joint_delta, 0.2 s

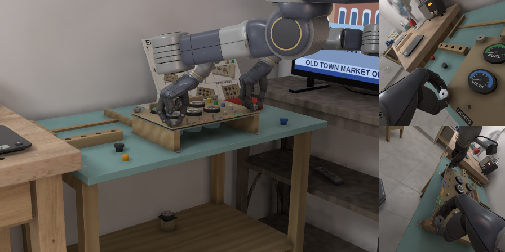R joints 37 75 -85 58 108 -70 -68, 576 -159 93, 0 -1 -100, 14 99 -1, 17, tips 13 28 124, 24 60 126, 6 61 125, -10 41 57, -21 40 52. L joints 18 77 -92 72 45 -102 116, 576 160 93, 0 0 -100, -44 -90 0, 17, tips 15 -31 124, 24 -63 125, 6 -62 124, -10 -41 58, -22 -41 52. Torso joints 573. Base. Camera -641 1024 500, 77 -58 -27, -60 -80 1

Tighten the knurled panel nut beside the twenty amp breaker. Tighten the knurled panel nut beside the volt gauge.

R576503450646397653794486t504517495i498488496m500492497r500500500l500500499 L582515457608475623350485t502481494i499508498m500507497r499499499l500499499 B500500500
